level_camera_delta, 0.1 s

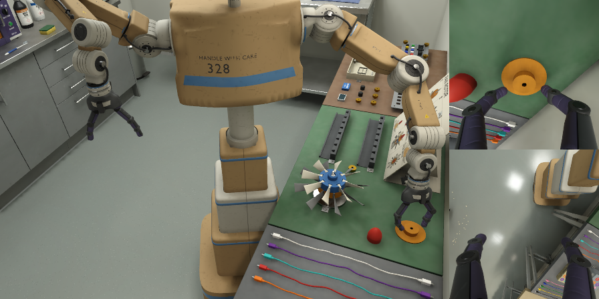R -378 642 885, 0 100 0, 100 0 2, 126, tips 0 -74 146, 0 74 147. L 531 990 769, 3 97 -26, 99 0 13, 58, tips 0 37 146, 0 -37 146. Base. Camera 1809, -5 63 77, 100 8 0

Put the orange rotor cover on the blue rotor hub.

R500500500 L500503500500500500501t500500500i500500500 B500500500
